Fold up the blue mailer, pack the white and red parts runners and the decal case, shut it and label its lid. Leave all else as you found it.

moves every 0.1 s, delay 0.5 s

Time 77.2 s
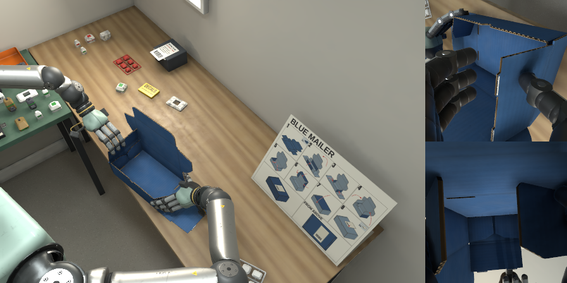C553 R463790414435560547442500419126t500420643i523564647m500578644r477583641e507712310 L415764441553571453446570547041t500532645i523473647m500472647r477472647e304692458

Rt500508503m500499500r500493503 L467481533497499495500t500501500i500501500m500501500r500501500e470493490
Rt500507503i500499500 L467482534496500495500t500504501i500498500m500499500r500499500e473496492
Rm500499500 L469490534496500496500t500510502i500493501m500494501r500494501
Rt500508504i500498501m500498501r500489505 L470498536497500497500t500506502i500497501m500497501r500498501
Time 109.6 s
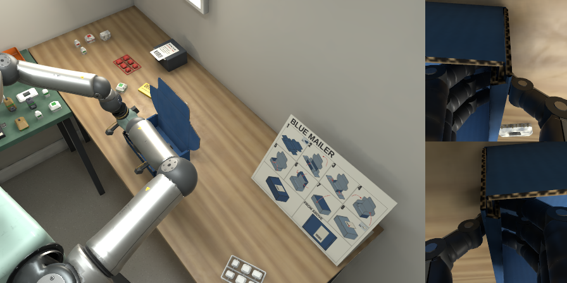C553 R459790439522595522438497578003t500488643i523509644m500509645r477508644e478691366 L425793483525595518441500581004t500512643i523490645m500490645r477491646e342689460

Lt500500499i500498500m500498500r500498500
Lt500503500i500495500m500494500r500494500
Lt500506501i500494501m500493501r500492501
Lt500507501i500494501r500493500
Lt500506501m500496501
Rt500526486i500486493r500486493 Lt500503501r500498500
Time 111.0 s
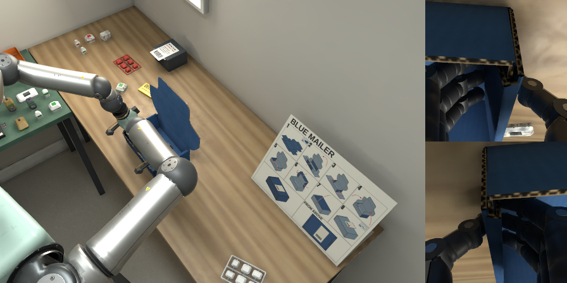C553 R459790439522595522438496578003t500488643i523509644m500509645r477508644e478691366 L425793483525595518441500581022t500522645i523480647m500481646r477481646e343689460

L499493502504501490500t500471483i500518493m500517493r500516493
L501491501506503486500t500477487i500513495m500513495r500513495
L502489500507503483500t500482491m500511497r500513496
Rt500526486i500485492 L503489501508504482500t500484492i500508498
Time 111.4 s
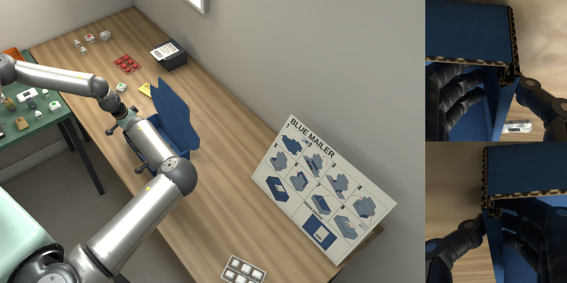C553 R459790439522595522438496578003t500488643i523509644m500509645r477508644e478691366 L425792483528594519441502580020t500519645i523479647m500481647r477482646e340689461

L503489502508504482500t500485493m500510497
L503489502508504481500t500487494i500506499m500509497r500513494e469513496
L503489502508503482500t500489495i500504499m500507497r500512494
Ri500483491r500490495 L502491502507503484500t500486494i500505499m500508497r500514494
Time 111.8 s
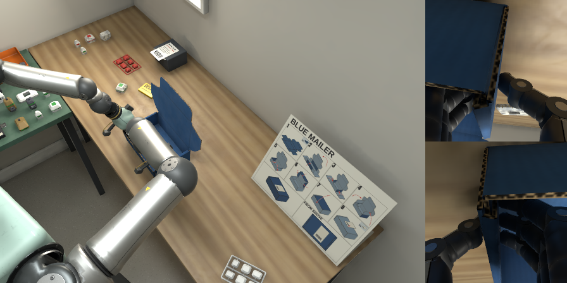C553 R459790439522595522438496579004t500488643i523509644m500509645r477508644e478691366 L425789485543587523443506582003t500509640i523489643m500488644r477487645e330691462

L501495502505503489500t500479488i500508497m500512495r500517492
Lt500477487r500518492
Lt500476486i500511496m500514494r500520491
hold
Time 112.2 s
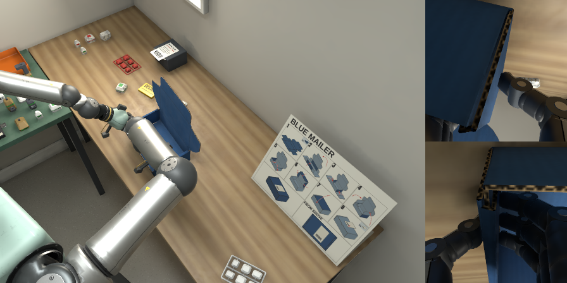C553 R459789439522595522438496579004t500488643i523510644m500509645r477506643e478691366 L427784486564571529449511585004t500510642i523490644m500488645r477486646e315696461

hold
R501505498495502496500
R500506499490503493500 Lt500478488i500510496
R499506500488504491500e459500527 Lt500479489i500509496m500512495r500519491
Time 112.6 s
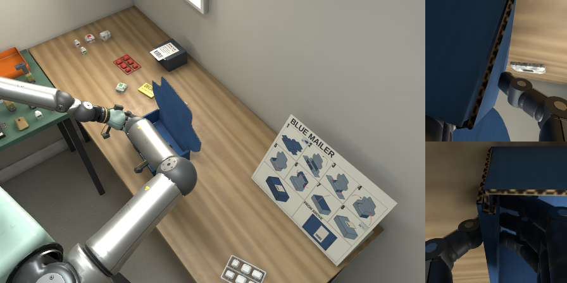C553 R459790439522595522438496579003t500488643i523510644m500509645r477507643e478691366 L428783486572562530452513587003t500509642i523490644m500488645r477486646e310699460

R499506499488504491500e454498527 Lt500485493i500506498m500509497r500514494
R499506499489504491500e454503524 Lt500495498i500502499m500503499r500505498
R499506499489504491500t500527485m500492498r500490497e450509523 Lt500500499i500501500m500500499r500499500
R500506499488504491500e447517521 Lt500500499i500499500m500499500
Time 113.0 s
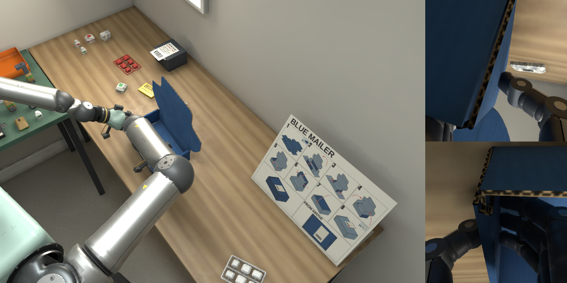C553 R459790440526595518440501580004t500488643i523510644m500509645r477507643e476691368 L428783486572562531452513587003t500510642i523491644m500489645r477486646e309699460

R499505498489504492500e451522517 Lt500500499
R499504497493502494500t500529483i500485494m500494499r500491497
R500504496497501497500
L501498497t500497499i500503499
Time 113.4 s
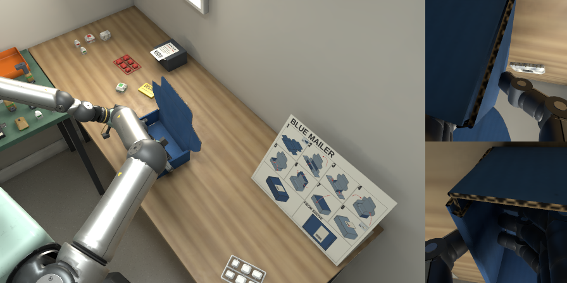C553 R458790440538593501446521582004t500486644i523509642m500508644r477506642e459690379 L427783486572563530452513587004t500511643i523490644m500488646r477486646e310699460

Lt500496499
Li500504498
Lt500494498i500505498
hold
